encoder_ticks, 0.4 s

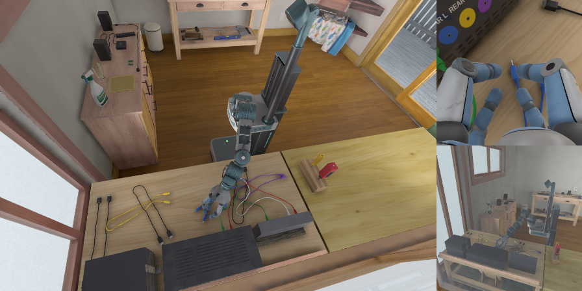R joints -56 -16 48 80 22 15 155, 455 680 57, 51 42 -75, 4 -88 -47, 38, tips 0 -28 158, 28 0 158, 0 29 158, -29 0 158. Torso joints 557. Base. Camera 552 966 1083, -18 -54 -82, -97 23 7
1413,1862,2596,2953,2293,2217,3811,38,0,-28,158,28,0,158,0,29,158,-29,0,158,557,0,0,2048

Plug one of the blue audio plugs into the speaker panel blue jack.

1430,1851,2584,3004,2312,2108,3819,37,0,-28,158,28,0,158,0,28,158,-28,0,158,557,0,0,2048
